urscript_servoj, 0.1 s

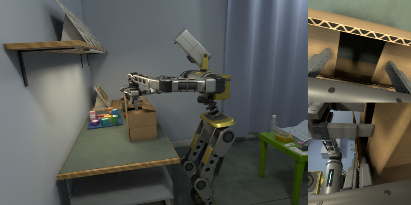R joints 64 40 -63 58 151 -100 -19, 468 -158 213, -41 91 -11, 28 1 -96, 3. L joints 93 -7 -82 50 87 -98 57, 515 -59 201, 0 0 -100, 0 -100 0, 110. Torso joints 404. Base. Camera 617 1328 556, -16 -96 -23, -98 18 -6
servoj([1.1114, 0.6901, -1.0927, 1.0103, 2.6320, -1.7422, -0.3291]) # right
rq_move(248) # right
servoj([1.6153, -0.1156, -1.4271, 0.8777, 1.5138, -1.7095, 0.9931]) # left
rq_move(0) # left
set_torso([0.404])
set_base([0.000, 0.000, 0.0000])

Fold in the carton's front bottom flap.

servoj([1.1002, 0.7620, -1.0478, 1.1624, 2.5696, -1.6506, -0.4273]) # right
rq_move(254) # right
servoj([1.6119, -0.1157, -1.4281, 0.8764, 1.5135, -1.7046, 0.9896]) # left
set_base([0.000, 0.000, 0.0002])
